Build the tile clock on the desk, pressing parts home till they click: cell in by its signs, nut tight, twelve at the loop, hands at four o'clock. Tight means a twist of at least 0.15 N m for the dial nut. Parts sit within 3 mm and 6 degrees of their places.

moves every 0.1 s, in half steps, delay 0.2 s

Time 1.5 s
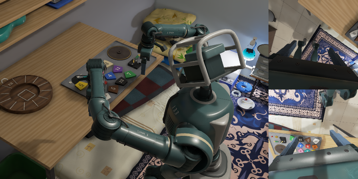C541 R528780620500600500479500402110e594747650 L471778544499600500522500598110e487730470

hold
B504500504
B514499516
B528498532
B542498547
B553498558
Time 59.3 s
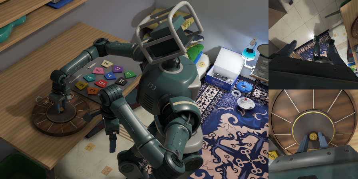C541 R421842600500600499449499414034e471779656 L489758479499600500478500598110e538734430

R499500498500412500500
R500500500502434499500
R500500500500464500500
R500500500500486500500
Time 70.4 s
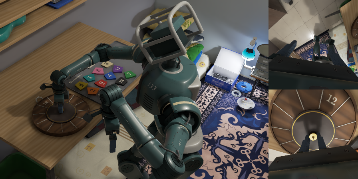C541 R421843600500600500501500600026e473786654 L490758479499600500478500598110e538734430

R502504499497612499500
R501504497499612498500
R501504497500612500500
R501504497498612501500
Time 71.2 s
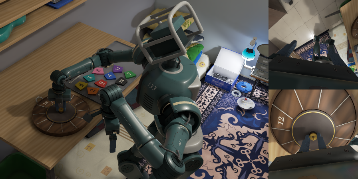C541 R421843600500600499600500497026e475793652 L490758479499600500478500598110e538734430

hold
hold
R500502500500500500510
R500500500500496500509
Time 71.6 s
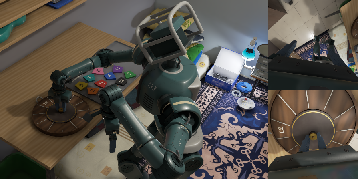C541 R421843600500600499597500475026e475793652 L490758479499600500478500598110e538734430

R500498500500478500500
R500498500500454500500
R500500500500424500500
R500500500500402500500
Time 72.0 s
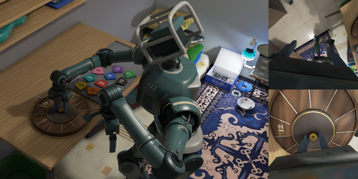C541 R421843600500600499598500482035e475793652 L489758479499600500478500598110e538734430

R500498500500392500500
R500500500500390500500
R500500500500388500500
R500500500501388502500
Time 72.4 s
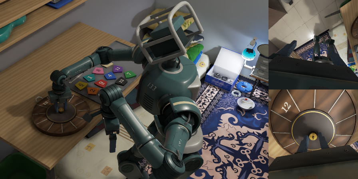C541 R421843600501600500585500553035e474790653 L490758479499600500478500598110e538734430

R500500500500388500500
R500500500500388500500
R500500500500388500500
R500500500500390500500
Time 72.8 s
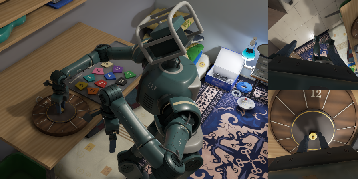C541 R421843600500600500530500595035e473787654 L490758479499600500478500598110e538734430

R500500500500388500500
R500500500500388500500
R500500500500388500500
R500500500500388500500
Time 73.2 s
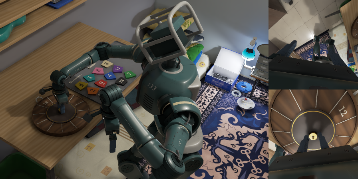C541 R421843600501600500444501583035e472784655 L489758479499600500478500598110e538734430

R500500500500390500500
R500500500500388500500
R500500500500388500500
R500500500498388501500
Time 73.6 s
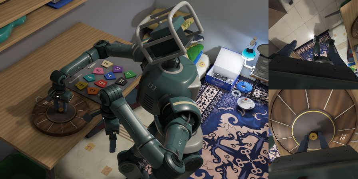C541 R421843600501600500404501526035e471782655 L490758479499600500478500598110e538734430

R500500500500390500500
R498498501501390502500
R500500500500388500500
R501500502500388500500
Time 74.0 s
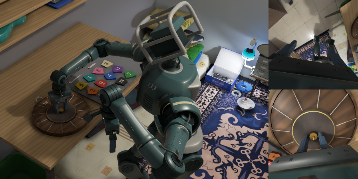C541 R421843600500600500420500440035e471780656 L490758479499600500478500598110e538734430

R501500502500390500500
R500500500500392500500
R500500500500410500500
R500500500500434500500
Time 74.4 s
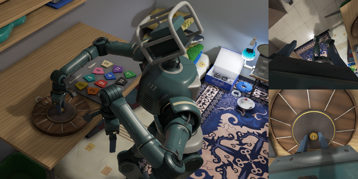C541 R421842600500600499487499401035e470778656 L490758479499600500478500598110e538734430

R500500500500464500500
hold
hold
R500500500501500502466
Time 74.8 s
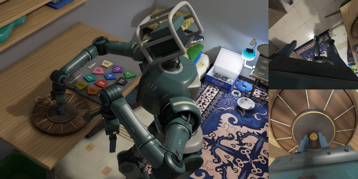C541 R421843600501600499527499404035e470777656 L490758479499600500478500598110e538734430

hold
R500500500
hold
hold
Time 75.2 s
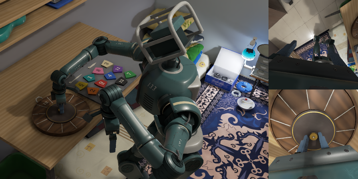C541 R421843600500600499527499404034e470777656 L490758479499600500478500598110e538734430

hold
hold
hold
R500502500499522498500
R500504500499548498500
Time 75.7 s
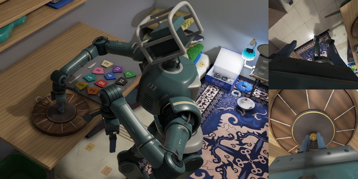C541 R421843600500600499527499404024e470777656 L490758479499600500478500598110e538734430

R500504500500578500500
R500504500500598500500
R500504500499610498500
R500504500499614498500
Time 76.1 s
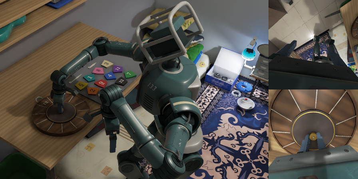C541 R421843600500600500487500401024e470777656 L490758479499600500478500598110e538734430

R500504500499614498500
R501504502498608501500
R501504502498582501500
R501504502500556500500
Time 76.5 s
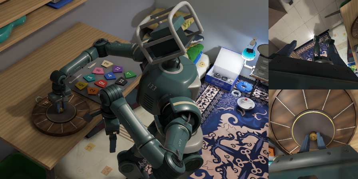C541 R421843600501600500420500440024e471779656 L490758479499600500478500598110e538734430

R501504502500542500500
R501504502500538500500
R501504502500536500500
R501504502500542500500
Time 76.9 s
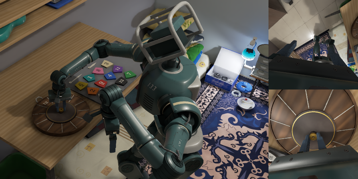C541 R421843600500600499403500477024e471781656 L490758479499600500478500598110e538734430

R501504502499568498500
R503504501499594498500
R503504501500608500500
R503504501500612500500
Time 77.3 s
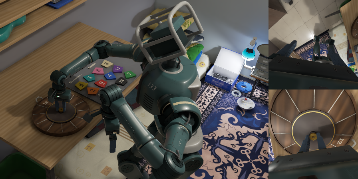C541 R421843600500600499400500508024e471782655 L490758479499600500478500598110e538734430

R500504500499612498500
R500504500499614498500
R502504499500612500500
R502504499498612501500
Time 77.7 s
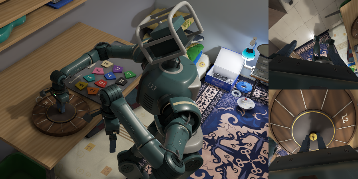C541 R421843600500600500444501583024e472784655 L490758479499600500478500598110e538734430

R502504499498612501500
R502504499497612499500
R502504499499612498500
R502504499499614498500
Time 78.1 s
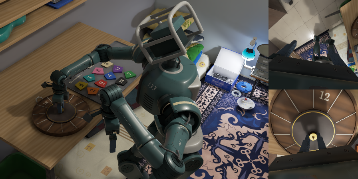C541 R421843600500600500520500598024e473787654 L490758479499600500478500598110e538734430

R502504499498612501500
R501504497498612501500
R501504497498612501500
R502504499500608500500e505512496
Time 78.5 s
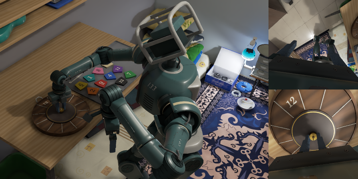C541 R421843600500600500585500553024e474790653 L490758479499600500478500598110e538734430

R502504499498576501500
R501504497498542501500
R499504498500522500500
R499504498500518500500
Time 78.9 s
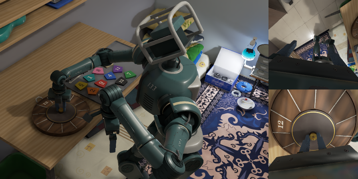C541 R421843600500600500600500495024e475792652 L490758479499600500478500598110e538734430

R502504499500518500500
R502504499500518500500
hold
hold
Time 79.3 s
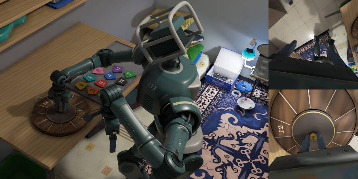C541 R421843600500600500598500478024e475793652 L490758479499600500478500598110e538734430

hold
R500502500500500500510
R500500500500496500500
R500498500500478500500
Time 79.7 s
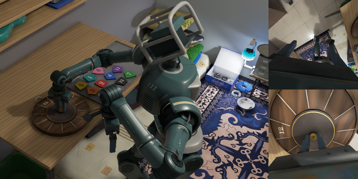C541 R421843600500600500597500475025e475793652 L490758479499600500478500598110e538734430

R500498500500454500500
R500500500500424500500
R500500500500402500500
R500500500500392500500
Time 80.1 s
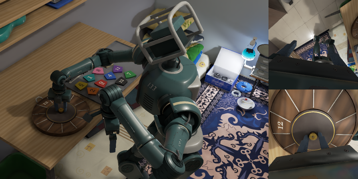C541 R421843600500600500600500498034e475793652 L490758479499600500478500598110e538734430

R500500500500388500500
R501500502500388500500
R498500501501388502500
R500500500500388500500
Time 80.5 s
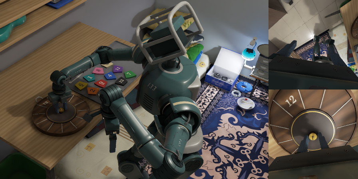C541 R421843600501600499573500569034e474789653 L490758479499600500478500598110e538734430

R500500500500388500500
R500500500500388500500
R500500500500388500500
R500500500500390500500
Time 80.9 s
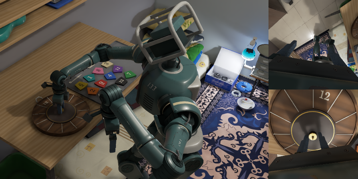C541 R421843600501600500511500599034e473786654 L490758479499600500478500598110e538734430

R500500500500390500500
R500500500500388500500
R500500500500388500500
R500500500500388500500
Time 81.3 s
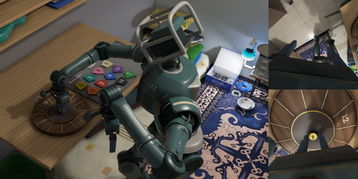C541 R421843600501600500428501570034e472784655 L490758479499600500478500598110e538734430

R500500500500388500500
R500500500500390500500
R500498500498390501500
R500500500500390500500
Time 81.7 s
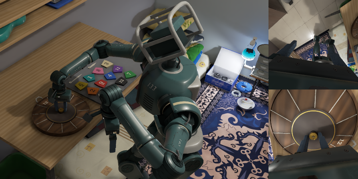C541 R421843600501600500400501496034e471781655 L490758479499600500478500598110e538734430

R500500500500388500500
R500500500500388500500
R501500502500390500500
R500500500501388502500
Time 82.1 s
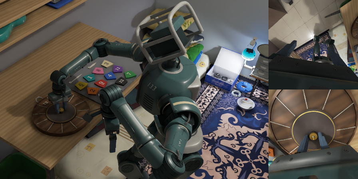C541 R421843600501600499433500425034e471779656 L489758479499600500478500598110e538734430

R500500500501392502500
R500500500500410500500
R500500500500436500500
R500500500500466500500
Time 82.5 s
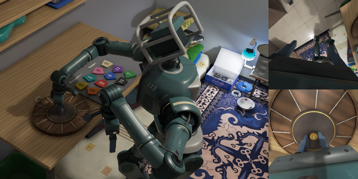C541 R421843600500600499505500400034e470777656 L490758479499600500478500598110e538734430

R500500500
hold
R500500500500500500466
hold
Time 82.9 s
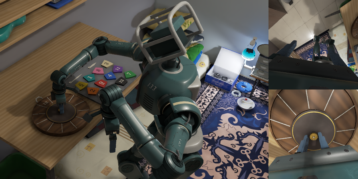C541 R421843600500600499527499404034e470777656 L490758479499600500478500598110e538734430

hold
hold
hold
hold
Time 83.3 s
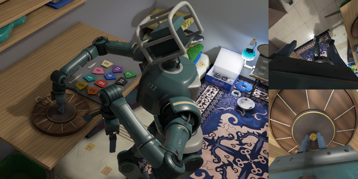C541 R421843600500600499527499404026e470777656 L490758479499600500478500598110e538734430

R500502500500520500500
R500504500500544500500
R500504500500570500500
R500504500500590500500
R500504500499600498500
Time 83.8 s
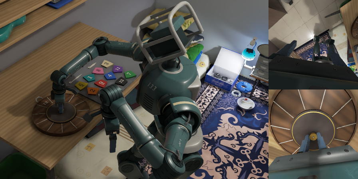C541 R421843600500600499513499401026e470777656 L490758479499600500478500598110e538734430

R500504500499602498500
R500504500500600500500
R500504500500602500500
R501504502500602500500
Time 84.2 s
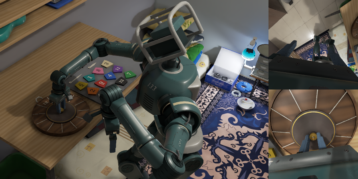C541 R421843600500600499440500420026e471779656 L490758479499600500478500598110e538734430

R501504502500602500500
R501504502500602500500
R501504502499602498500
R501504502499602498500
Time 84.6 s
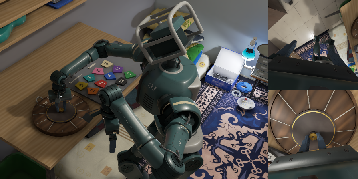C541 R421843600500600500404500471026e471781656 L490758479499600500478500598110e538734430

R503504501500602500500
R503504501500602500500
R503504501499602498500
R501504502499602498500
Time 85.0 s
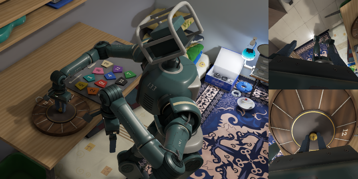C541 R421843600500600499414500550026e472783655 L490758479499600500478500598110e538734430

R502504499499598498500
R502504499499582498500
R502504499499564498500
R502504499497550499500
